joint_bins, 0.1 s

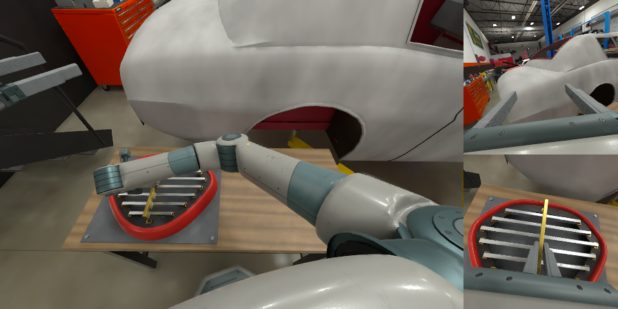R joints 63 -10 -90 84 -146 103 108, 577 170 109, 48 -16 -86, -31 -95 1, 12. L joints 39 45 -5 119 -103 55 -4, 674 258 544, 73 -68 -7, -68 -73 -1, 128. Torso joints 868. Base. Camera 129 -18 732, 60 -20 -77, -30 -95 0

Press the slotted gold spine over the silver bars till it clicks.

128 128 128 128 128 128 128 0 128 128 128 128 128 128 128 255 128 128 128 128
